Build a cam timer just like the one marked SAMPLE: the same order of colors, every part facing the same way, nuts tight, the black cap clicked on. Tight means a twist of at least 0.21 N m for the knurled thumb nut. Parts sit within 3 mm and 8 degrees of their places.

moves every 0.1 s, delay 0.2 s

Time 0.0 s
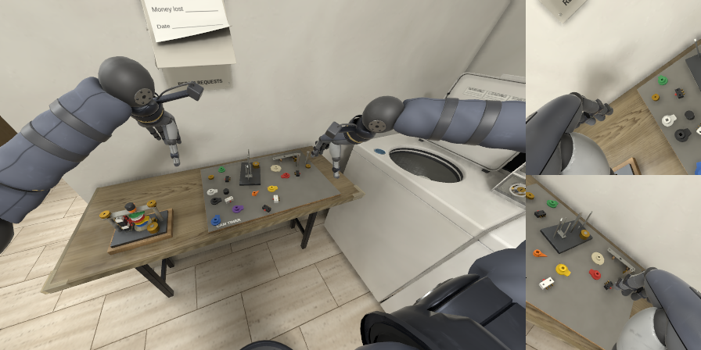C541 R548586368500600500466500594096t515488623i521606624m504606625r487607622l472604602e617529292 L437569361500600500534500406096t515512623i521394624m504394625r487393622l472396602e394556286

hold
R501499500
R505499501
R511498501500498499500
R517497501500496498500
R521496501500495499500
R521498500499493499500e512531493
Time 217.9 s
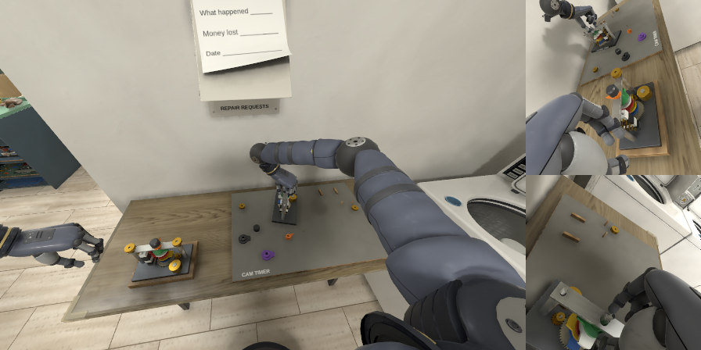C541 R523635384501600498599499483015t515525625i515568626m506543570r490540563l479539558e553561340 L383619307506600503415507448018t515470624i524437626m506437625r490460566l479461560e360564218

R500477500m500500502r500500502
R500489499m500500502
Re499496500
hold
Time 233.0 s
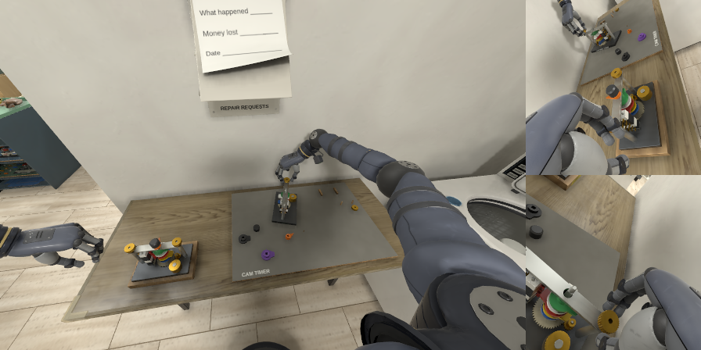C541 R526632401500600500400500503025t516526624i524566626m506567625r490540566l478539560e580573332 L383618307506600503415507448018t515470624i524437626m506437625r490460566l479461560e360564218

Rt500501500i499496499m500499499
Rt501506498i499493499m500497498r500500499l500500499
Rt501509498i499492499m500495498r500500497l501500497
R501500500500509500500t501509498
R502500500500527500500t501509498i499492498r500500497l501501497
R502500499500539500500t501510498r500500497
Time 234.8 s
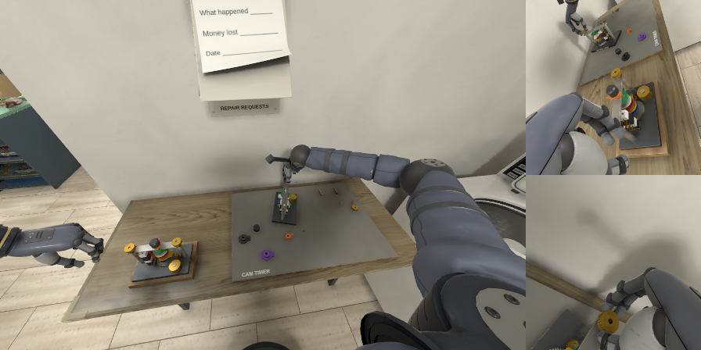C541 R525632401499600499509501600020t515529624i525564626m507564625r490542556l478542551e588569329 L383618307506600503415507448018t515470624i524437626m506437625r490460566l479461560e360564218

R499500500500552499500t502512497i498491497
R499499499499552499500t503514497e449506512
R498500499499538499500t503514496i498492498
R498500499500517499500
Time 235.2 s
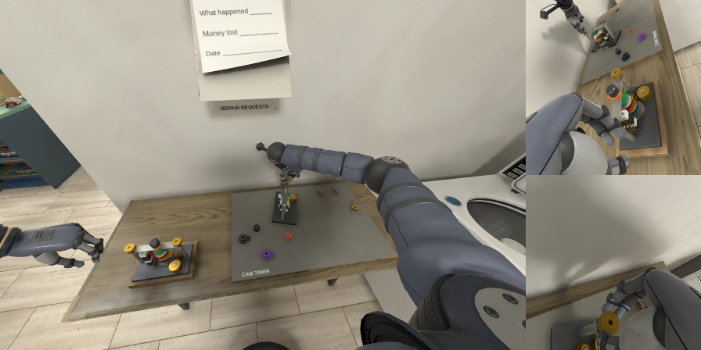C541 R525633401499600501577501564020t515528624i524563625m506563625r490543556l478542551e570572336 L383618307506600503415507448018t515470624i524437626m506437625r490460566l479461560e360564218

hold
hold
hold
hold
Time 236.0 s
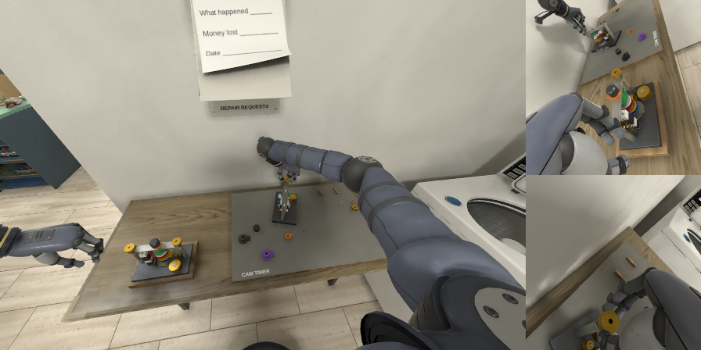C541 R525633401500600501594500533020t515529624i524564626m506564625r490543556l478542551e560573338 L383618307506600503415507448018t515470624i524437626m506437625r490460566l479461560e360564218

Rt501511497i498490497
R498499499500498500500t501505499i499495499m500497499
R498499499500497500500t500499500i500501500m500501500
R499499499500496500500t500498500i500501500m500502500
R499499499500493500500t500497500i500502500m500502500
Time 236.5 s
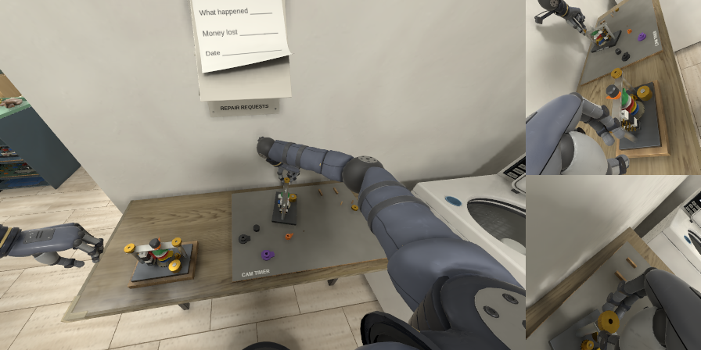C541 R525632401500600501594500535021t515529624i524565626m506564625r490543556l478542551e560573338 L383618307506600503415507448018t515470624i524437626m506437625r490460566l479461560e360564218

R499500500499477500500t500496500i500503500m500503500
R500500500499459500500t500496500i499506499m500505500r500499502l500499502e539492492
R501500499500451501500m501504499r500499504l500499503
R502500499500450501500i500502499r500497505l501498506
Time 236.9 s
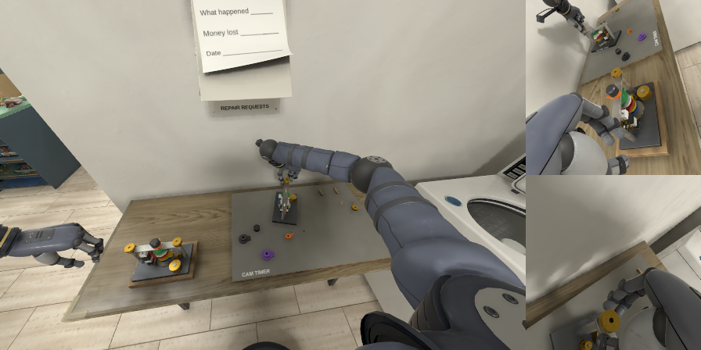C541 R525632401500600500581500558029t515525624i524569626m505569626r490543556l478542551e565573337 L383619307506600503415507448018t515470624i524437626m506437625r490460566l479461560e360564218

R502500499500450500500m500501500r500499506l500499504e543493483
R501500499500450501500i500499500l500500502
R501500500500452501500r500501503l500500502
R501499500500455501500r500500502e521490489
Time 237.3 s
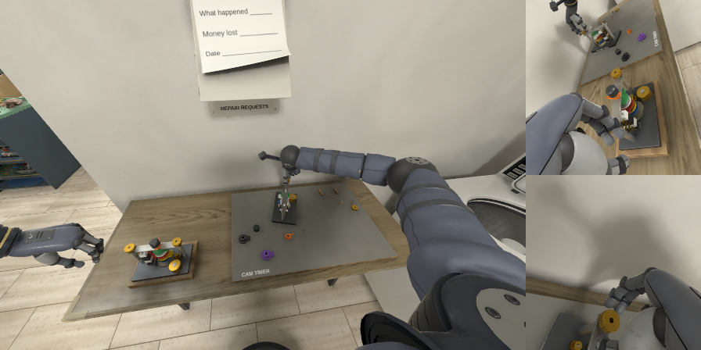C541 R525632400501600499518501598034t515523624i524572625m506572625r490540563l478540556e584569331 L383618307506600503415507448018t515470624i524437626m506437625r490460566l479461560e360564218

R501499500500460501500r500500502
R502499501500465501500l501500501
R502500502500467501500
R501500502500468501500l500499501
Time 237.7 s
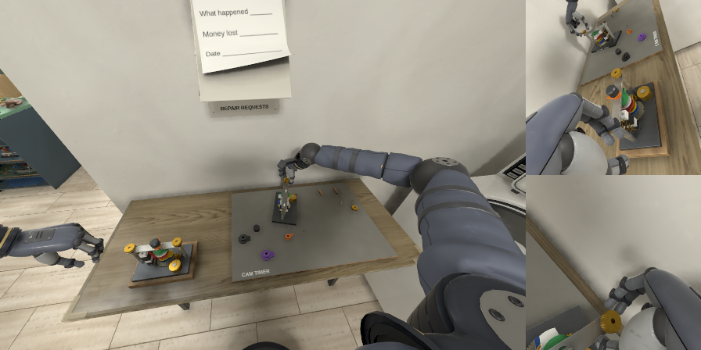C541 R525633400501600499454501589034t515523624i524571625m506572625r490540565l478540558e594566326 L383619307506600503415507448018t515470624i524437626m506437625r490460566l479461560e360564218

R500500501501468501500l500499501
R500499501501468501500
R500499501500464500500e481520507
R500500501500458499500e468522513
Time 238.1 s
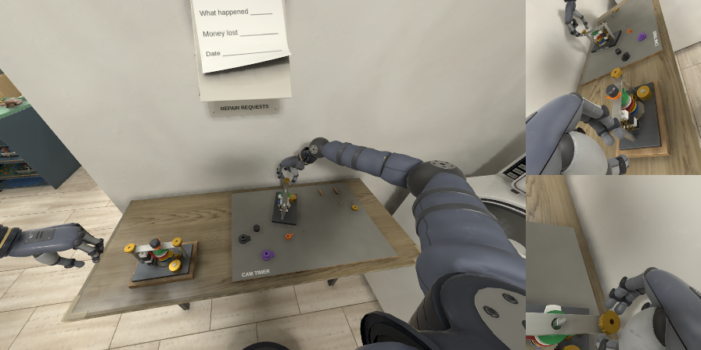C541 R525633400500600500417500556034t515523624i524571625m506572625r490541566l478539559e593569326 L383619307506600503415507448018t515470624i524437626m506437625r490460566l479461560e360564218

R500502500500462500500
R499500500500480501500
R500499500500494500500
hold
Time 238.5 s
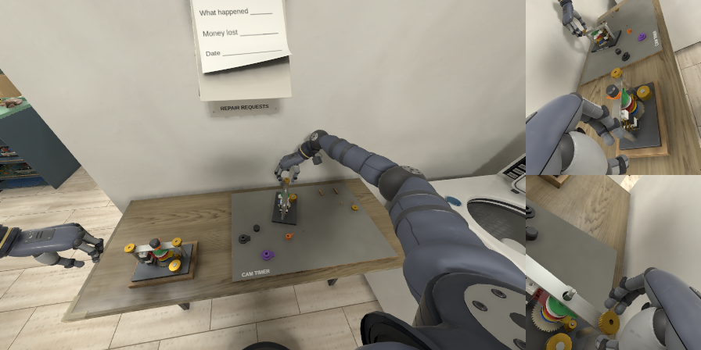C541 R525633400500600500400500505034t515523624i524571625m506572625r490541566l479539559e582576331 L383619307506600503415507448018t515470624i524437626m506437625r490460566l479461560e360564218

hold
hold
hold
R500501501
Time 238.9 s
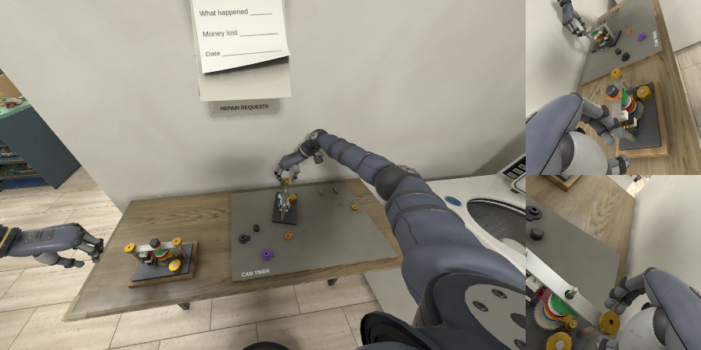C541 R525632401500600500400500503034t515523624i524571625m506572625r490541566l479539559e580576332 L383618307506600503415507448018t515470624i524437626m506437625r490460566l479461560e360564218

R501500501
R501500500
hold
hold
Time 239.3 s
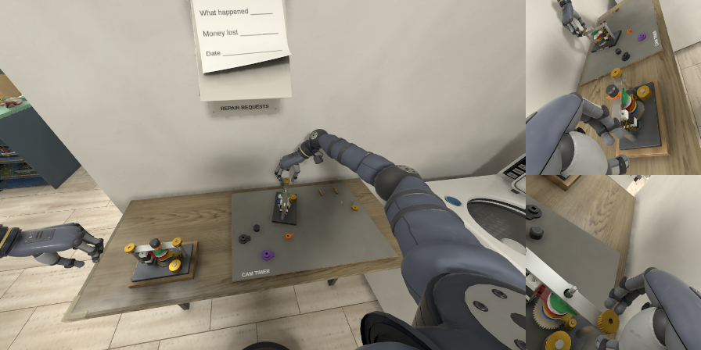C541 R526632401500600500400500503034t515523624i524571625m506572625r490541566l479539559e580576332 L383619307506600503415507448018t515470624i524437626m506437625r490460566l479461560e360564218

Rt500501500i500497500m501498500
Rt500503500i500495500m501490500
Ri500495500m500495500
Rt500503501i500495500m500495500
Rt500503501i500495500m499500500
Rt500504500i500499500
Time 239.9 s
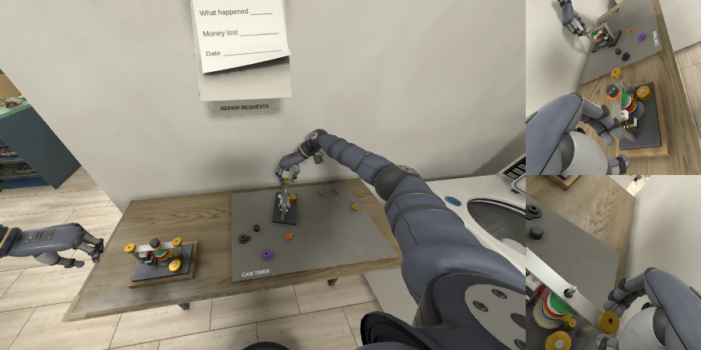C541 R526633401500600500400500503026t515525624i524567626m507566626r490541566l479539559e580576332 L383619307506600503415507448018t515470624i524437626m506437625r490460566l479461560e360564218

Rt500502499i500498499m500498499
Rt500507498i499495498m500495498r500500499l500500499
R501500500500502500500t501510497i499493498m500494498r500500497l501500497
R501500500500516500500
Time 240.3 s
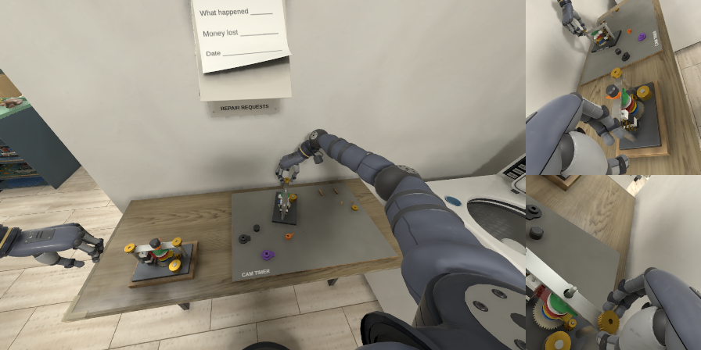C541 R526633401500600500400500503023t515528624i524566626m506566625r490541566l478539559e580576332 L383619307506600503415507448018t515470624i524437626m506437625r490460566l479461560e360564218

R501500499500533499500r500500497l501501497
R501499499500540500500i499493499r500500497
R501499499500538501500t501510497i499492498m500495498l500500498
R500500499500535500500t502511497m500494498r500500497l500500498
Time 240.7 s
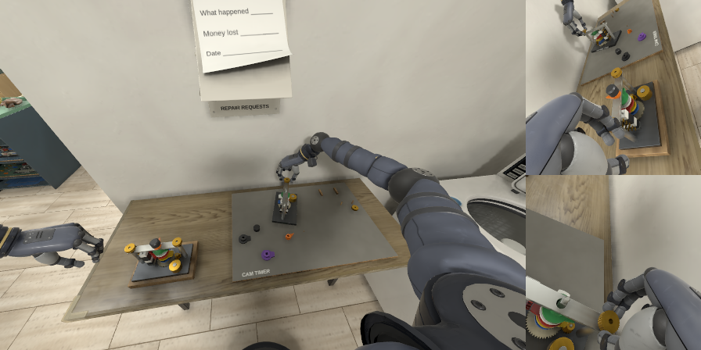C541 R526633401501600499407501536021t515529624i524565625m506565625r490540562l479540556e587575329 L383619307506600503415507448018t515470624i524437626m506437625r490460566l479461560e360564218

R500500499500535500500t502512497i498491497m500493497l500500498
R500500499500535500500m500493498r500501497l500501498
R500500499500535500500t503512497i498492498l500501498
R500500499500538499500
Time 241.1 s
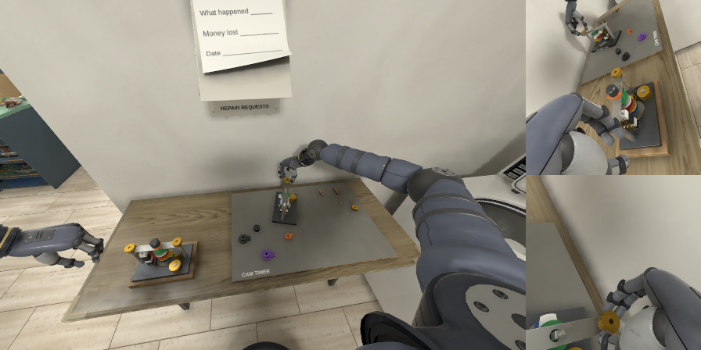C541 R526633401500600499439501579020t514529624i524564625m506565625r490540559l479540553e595572324 L383619307506600503415507448018t515470624i524437626m506437625r490460566l479461560e360564218

R500500499500542499500r499501498l500501499
R499500499500546499500
R499500499500549499500
R499500499500551499500
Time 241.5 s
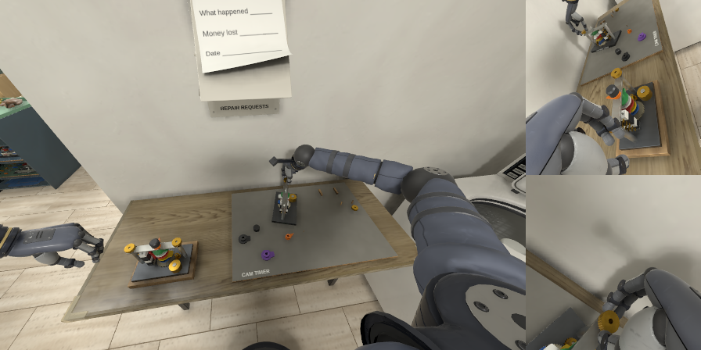C541 R525633401499600499495500600020t515529624i524564626m506564625r490542557l478541551e592573326 L383619307506600503415507448018t515470624i524437626m506437625r490460566l479461560e360564218

R499500500499552499500e456506517
R499500500499552499500
R499500500499552499500
R499500499499544499500
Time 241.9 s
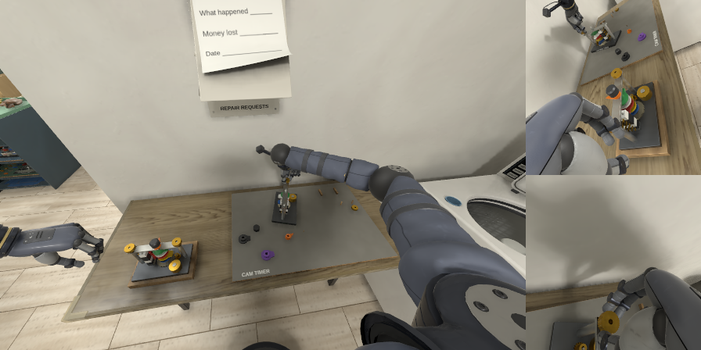C541 R525633401499600500566501575020t515529624i524564626m506564625r490542556l478542551e577577333 L383618307506600503415507448018t515470624i524437626m506437625r490460566l479461560e360564218

R499500499499523499500
hold
hold
hold
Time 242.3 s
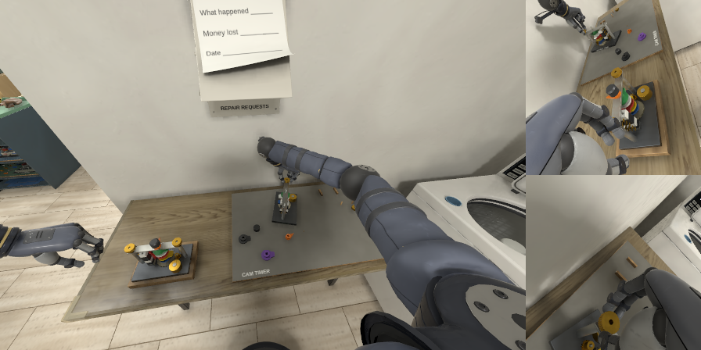C541 R525633401500600500594500534020t514529624i524563626m506564625r490542556l478542551e560579336 L383619307506600503415507448018t515470624i524437626m506437625r490460566l479461560e360564218

hold
hold
R499499498t504513497r500501500
R498499498
R498499499500501500500
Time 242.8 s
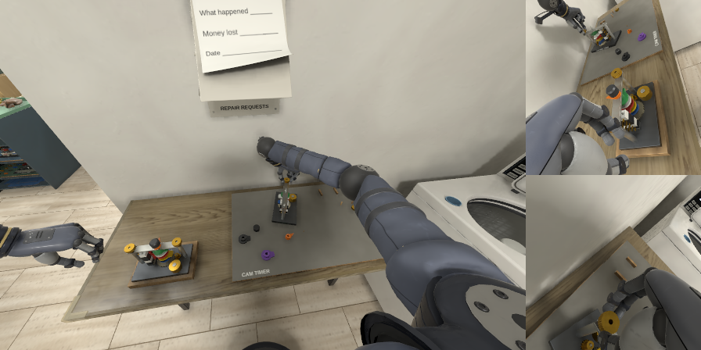C541 R525633401500600500594500534020t515529624i524564626m506564625r490542556l478542551e560579337 L383618307506600503415507448018t515470624i524437626m506437625r490460566l479461560e360564218

Rt502511497
hold
Rt502509498i499493498m500495498
R499499499500498500500t501504499i500497499m500498499
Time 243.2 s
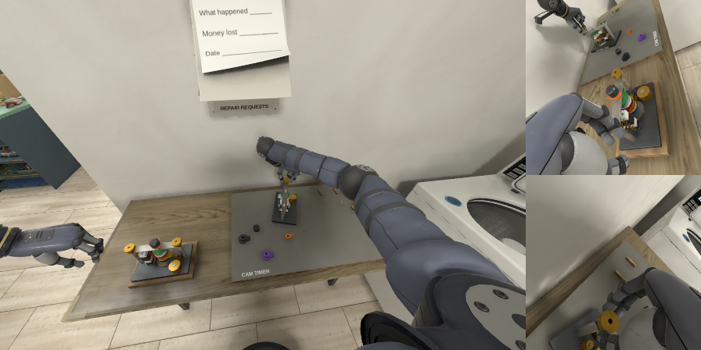C541 R525633401500600500594500533020t516529624i524564626m506564625r490543556l478542551e559579337 L383618307506600503415507448018t515470624i524437626m506437625r490460566l479461560e360564218

R499499499500497500500t500499500i500501500m500501500
R499500499500497501500t500498500i500502500m500502500
R499500499500495501500t500497500i499502500m500503500
R500500499500480500500t500496500i499503500m500503500e520495498
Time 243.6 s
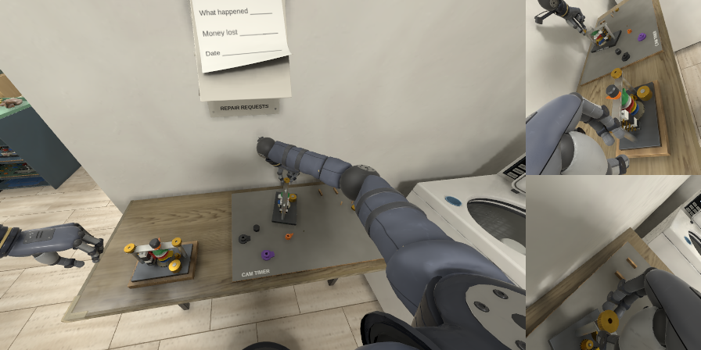C541 R525632400500600500593500536023t516528624i524566626m506566626r490543556l478542551e560579336 L383618307506600503415507448018t515470624i524437626m506437625r490460566l479461560e360564218

R501500500500461500500t500495500i499505499m500505499r500499502l501498502
R501500500500452500500t499497500r500498506l501498503
R502500499500450500500i500502500m500502500l500498505e545491487
R502500499500450500500i500499500l500499504
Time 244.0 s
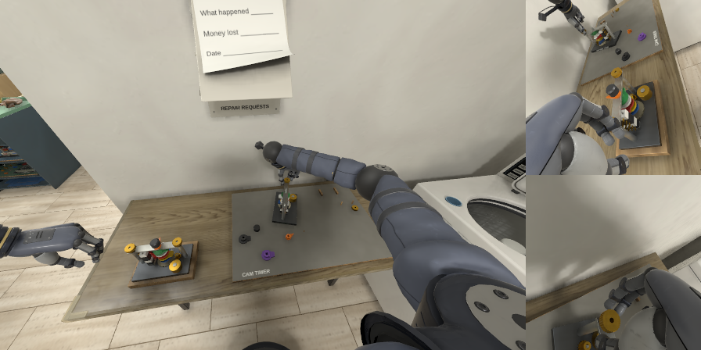C541 R525633400500600500571500570033t516523624i523571625m506571625r490542558l479540552e570578335 L383619307506600503415507448018t515470624i524437626m506437625r490460566l479461560e360564218

R501499499500450501500m500499500r500500502
R501500499500451501500r500500502l501500502
R501499500500452501500r500500502e524490488
R501499501500456501500r500500502l500500502
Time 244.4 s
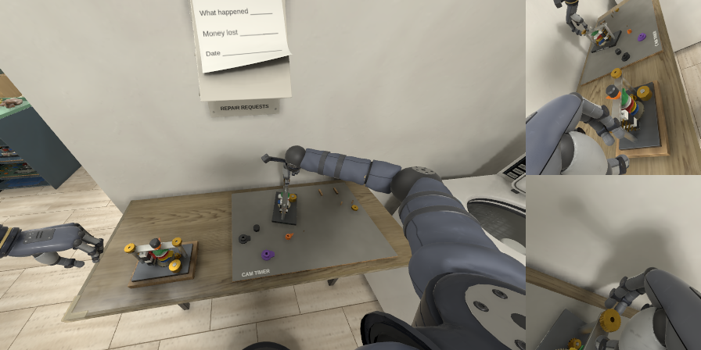C541 R525633400501600499502501600034t515523624i523571625m506572625r490541563l478539557e587574328 L383618307506600503415507448018t515470624i524437626m506437625r490460566l479461560e360564218

R502499502500462501500r500500502
R502500502500465501500l500500501
R501499502500465501500
R500499501500465501500
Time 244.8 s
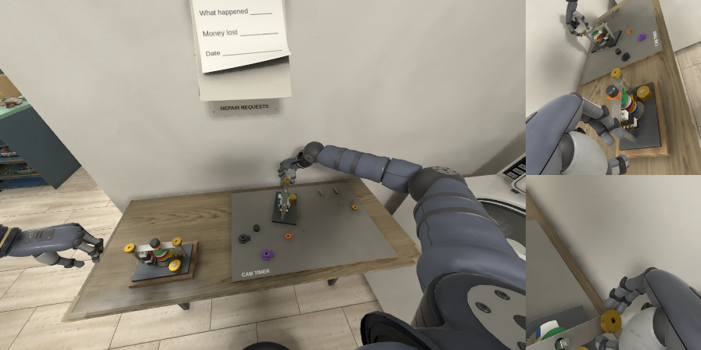C541 R525633400501600499442501581034t515523624i523571625m506571625r490541565l478539559e595571325 L383618307506600503415507448018t515470624i524437626m506437625r490460566l479461560e360564218

R501500501500465500500
R500500501501462500500
R500500501500458500500
R499500500500468501500
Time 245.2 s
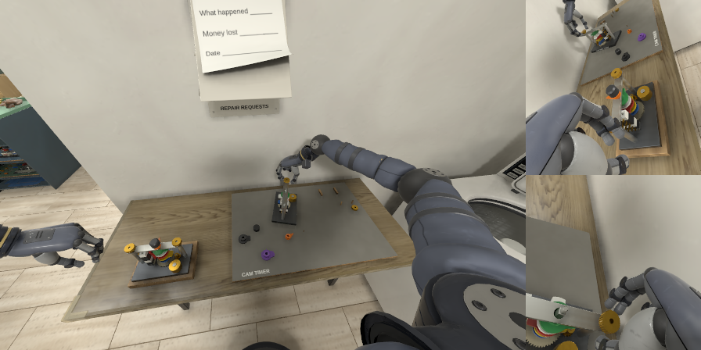C541 R526632401501600499408501540034t515523624i523571625m506571625r490541566l478539559e591574327 L383618307506600503415507448018t515470624i524437626m506437625r490460566l479461560e360564218

R499499500500486501500
hold
hold
hold
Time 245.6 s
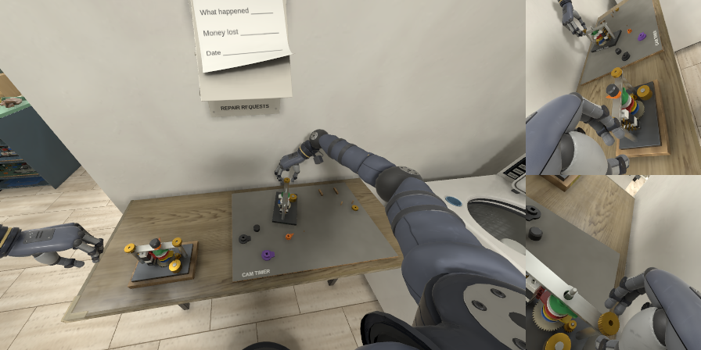C541 R526632400500600499400500504034t515523624i523571625m506571625r490541566l478539559e581576331 L383619307506600503415507448018t515470624i524437626m506437625r490460566l479461560e360564218

hold
hold
R500501501
R501501501
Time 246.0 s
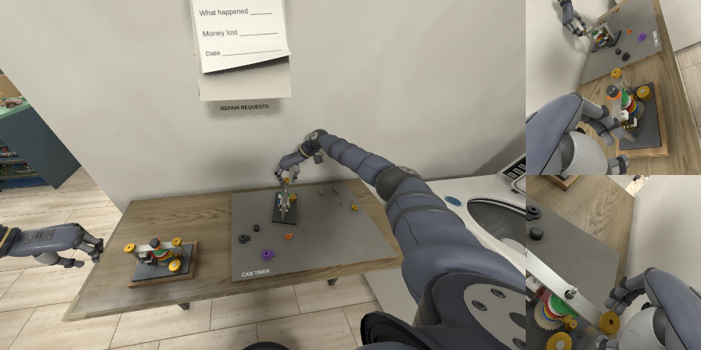C541 R526632400500600499400500504034t515523624i523571625m506571625r490541566l478539559e580576331 L383618307506600503415507448018t515470624i524437626m506437625r490460566l479461560e360564218

hold
hold
hold
Rt500504500i500496500m500496500
hold
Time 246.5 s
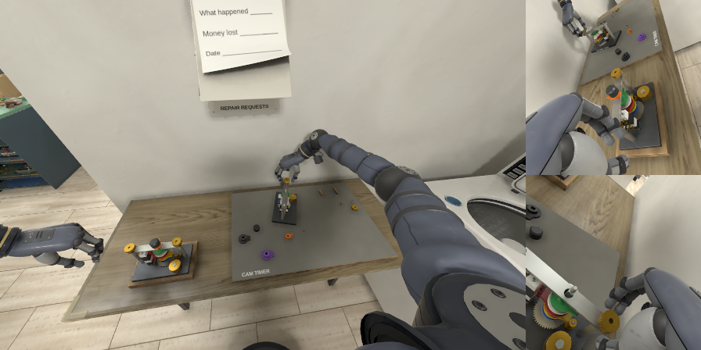C541 R526633401500600500400500504034t515523624i523571625m506571625r490541566l478539559e580576332 L383618307506600503415507448018t515470624i524437626m506437625r490460566l479461560e360564218

Rt500504500i500495500m500495500
Rt500504500i500495500m500495500
Rt500504500i500495500m500495500
Rt500499500i500499500m500499500
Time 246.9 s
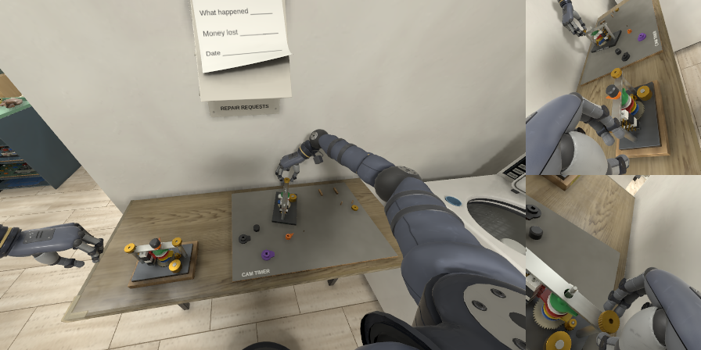C541 R526633401500600500400500504025t515527624i523567625m506567625r490541566l478539559e580576332 L383618307506600503415507448018t515470624i524437626m506437625r490460566l479461560e360564218

Rt500505499i500498499m500498499r500500499
Rt501511497i499495498m500496498r500500497l501501498
Rt501515496i499493498m500494497
Rt501513496r500500497l501501497
R500500500500512499500t501513496i499492498m500493497r500500497
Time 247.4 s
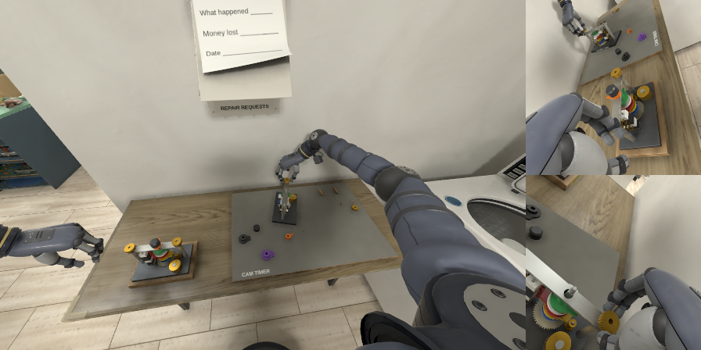C541 R526633401500600500400500504022t515529624i524565625m506565625r490541564l479539558e580576332 L383618307506600503415507448018t515470624i524437626m506437625r490460566l479461560e360564218

R501500499500530499500m500493498l500500498
R501499499501539500500r500500497l500500498e534490485
R501499499501538500500l500500498
R500499499500536501500
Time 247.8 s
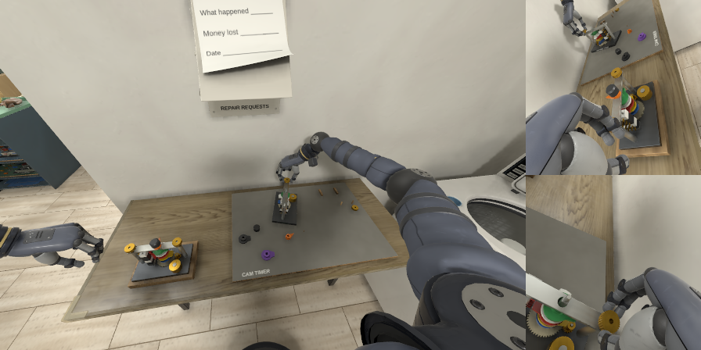C541 R526633401501600499406501533021t514530624i524565625m506565625r490541561l479540555e586576329 L383619307506600503415507448018t515470624i524437626m506437625r490460566l479461560e360564218

R500500499500535501500m500492497r500501497l500501498
R500500499500534500500e505498497
R500500499500535499500
R500500499500538499500t503512497r500501499l500501499
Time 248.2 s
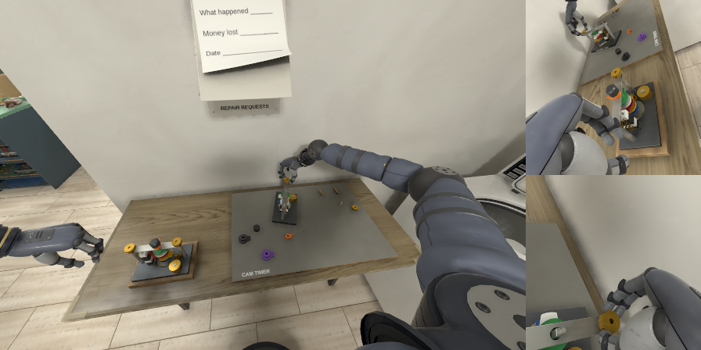C541 R526633400500600500437500578020t514530624i524565625m507566625r490541558l478541553e595572325 L383618307506600503415507448018t515470624i524437626m506437625r490460566l479461560e360564218

R500500499500541500500
R500500499500544500500
R499500499499548499500
R499500500499551499500e462506518
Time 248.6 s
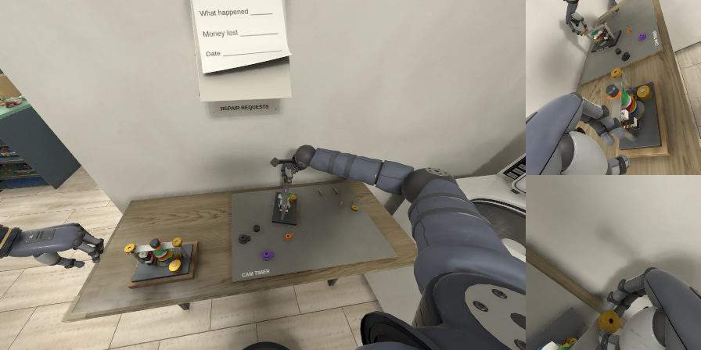C541 R525633400499600500491500600021t515530624i524565625m507565625r490542556l478542551e592573326 L383619307506600503415507448018t515470624i524437626m506437625r490460566l479461560e360564218

R499500500500552499500
R499499500500552499500
R499499500499552499500t504513496r500501499e449505514
R499500500499547499500
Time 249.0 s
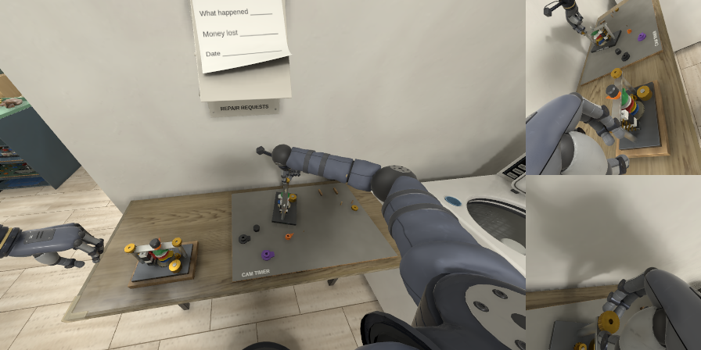C541 R525633401499600501563500578021t515529624i524564625m507565625r490542556l478542551e578577332 L383619307506600503415507448018t515470624i524437626m506437625r490460566l479461560e360564218

R499499499499528499500
hold
hold
R500499499499499500500t502509498i499495499m499495499
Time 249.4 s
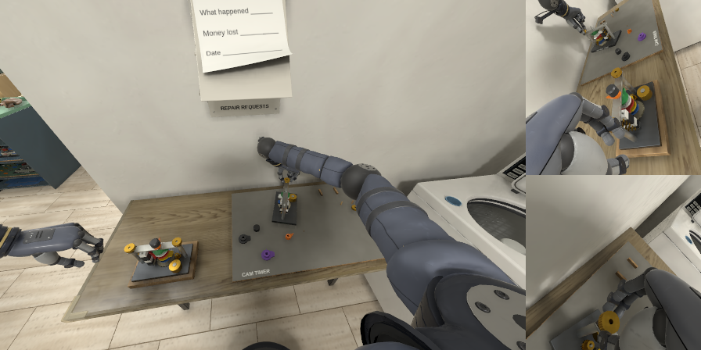C541 R525633401500600500594500534020t515529624i524564625m507565625r490543556l478542551e561578337 L383618307506600503415507448018t515470624i524437626m506437625r490460566l479461560e360564218

R500500499499497500500t500503500i500499500m500499500
R499500500500496500500t499499500i500501500m500501500
R500500499500493500500t500498500i500502500m501502500
R500500499500477500500t500497500i500503500m500503500
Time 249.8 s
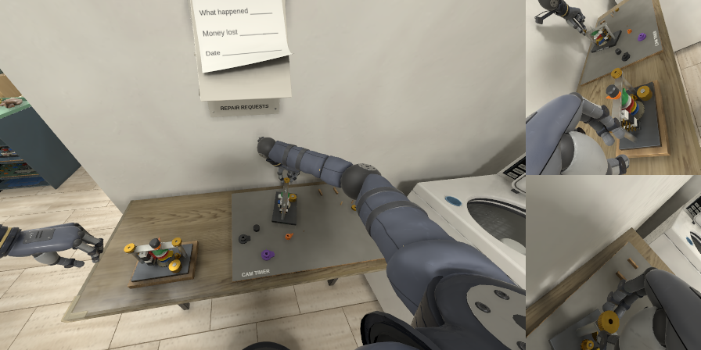C541 R525633401500600500593500537022t515528624i524565626m506566626r490543556l478542551e560578337 L383618307506600503415507448018t515470624i524437626m506437625r490460566l479461560e360564218

R500500500500459500500t500496500i500503500m500504500
R501500499500451500500m500503499e547492488
R502500499500450501500i500502500r500499502l500499501
R502500499500450501500t500499500m500501500r500498504l501498503
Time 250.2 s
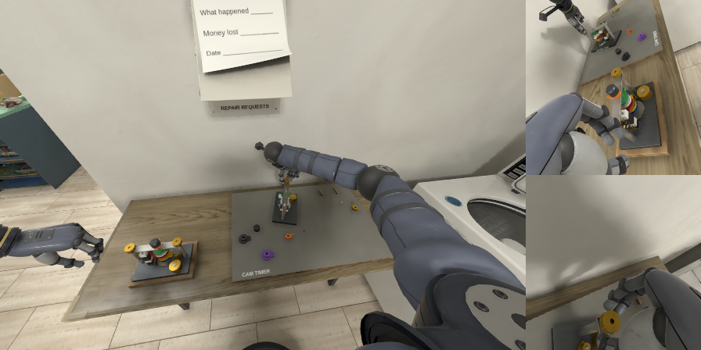C541 R525633401500600500568500573030t515525624i524569626m506570626r490543556l478542551e570578335 L383619307506600503415507448018t515470624i524437626m506437625r490460566l479461560e360564218

R501500499500450500500t500499500l501497504e537491484
R500499500500450500500r500499506l501499505
R501499501500452501500t500499500i500501500e522489489
R502499501500458501500r500500504l500500503
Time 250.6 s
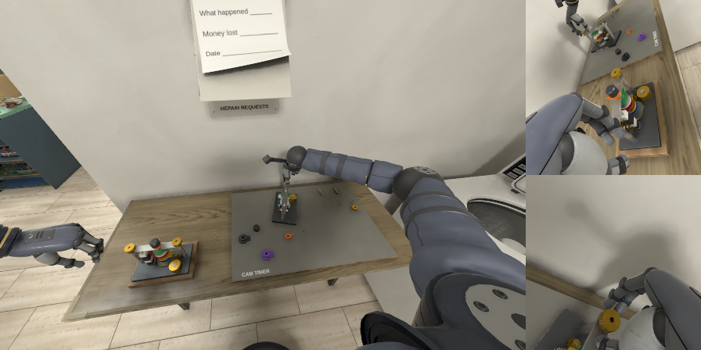C541 R525633400501600499498501600033t515523624i524571626m507571625r490541560l479539555e588574328 L383618307506600503415507448018t515470624i524437626m506437625r490460566l479461560e360564218

R502499501500464501500
R501499502500466501500r500500502l500500502
R501499502500466501500
R500500501500466501500
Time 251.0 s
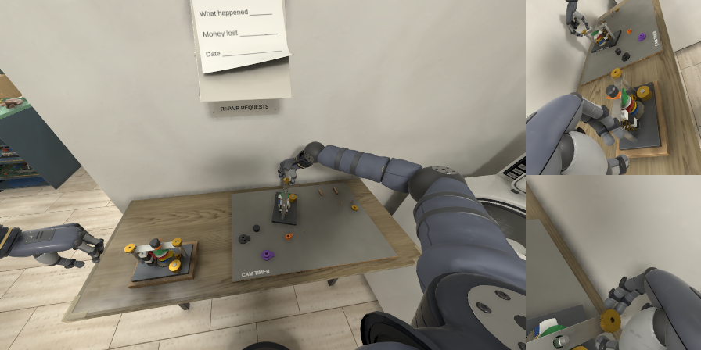C541 R526633400501600499440501580034t515523624i524571626m507571625r490541565l479539559e594571325 L383619307506600503415507448018t515470624i524437626m506437625r490460566l479461560e360564218

R500500501500465501500
R500500501500461500500
R500500500500458500500
R499500500500470500500
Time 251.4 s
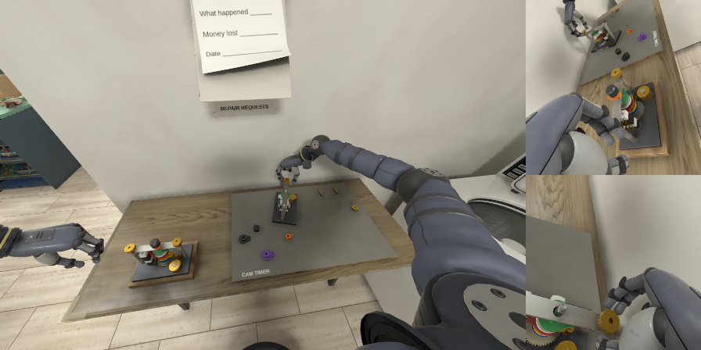C541 R526633401501600500407501538034t515523624i524571626m507571625r490541566l479539560e590574327 L383619307506600503415507448018t515470624i524437626m506437625r490460566l479461560e360564218

R499499500500487500500
hold
hold
hold
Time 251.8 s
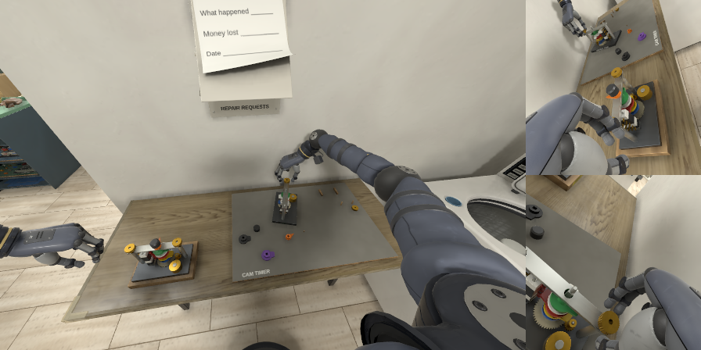C541 R526633401500600499400500502034t515523624i524571626m507571625r490541566l479539560e580576332 L383619307506600503415507448018t515470624i524437626m506437625r490460566l479461560e360564218

hold
Rt500504500i500494500m500495500
hold
Rt500504500i499494500m500495500
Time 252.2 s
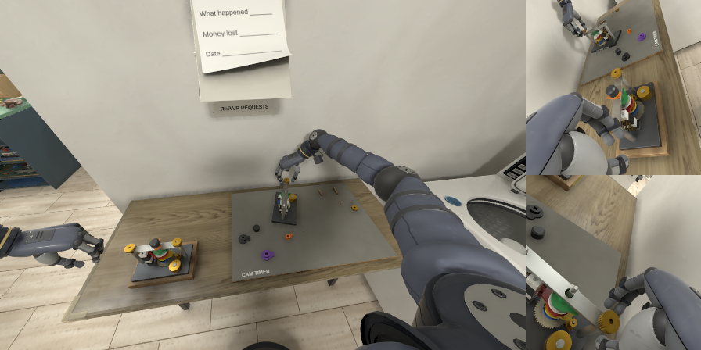C541 R526633401500600500400500503033t515523624i524571626m507571625r490541566l479539560e579576332 L383619307506600503415507448018t515470624i524437626m506437625r490460566l479461560e360564218

Rt500503500i499495500m500495500
Rt500503501i500498500m500499500
Rt500499500i500497499m500499499
Rt500505498i499495498m500497498r500500499l500500499
